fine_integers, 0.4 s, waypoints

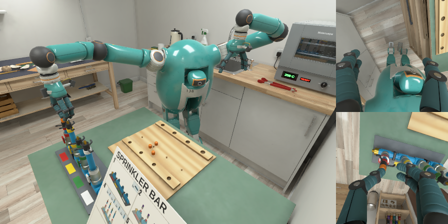R 334 -719 222, 5 3 -100, 78 63 6, 23, tips 0 -23 148, 12 17 146, -12 17 147. L 326 98 329, 0 0 -100, 0 -100 0, 126, tips 0 75 145, 12 -74 147, -12 -74 147. Base. Camera 1056 -548 635, -79 31 -53, 36 93 2
33356,-71929,22247,13372,28018,798,2298,0,-2278,14830,1152,1732,14616,-1152,1727,14694,32569,9823,32914,31387,11,-57,12610,0,7514,14544,1152,-7403,14656,-1151,-7403,14656,0,0,0

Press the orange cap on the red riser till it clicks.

31524,-73444,21163,13394,27991,939,1860,0,-1676,14600,1151,1588,14663,-1151,1470,14696,32499,9733,33021,31394,11,-24,12610,0,7514,14544,1151,-7403,14656,-1152,-7403,14656,-12,-18,-10
